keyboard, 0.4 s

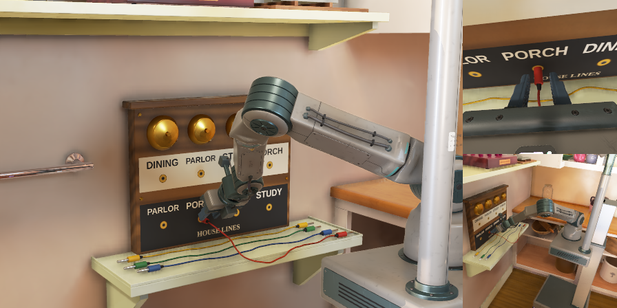R -58 462 1714, -44 60 67, 84 0 55, 30. Base. Camera 551, 0 17 99, 100 0 0

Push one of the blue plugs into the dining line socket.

> d79 r7 s16 e18
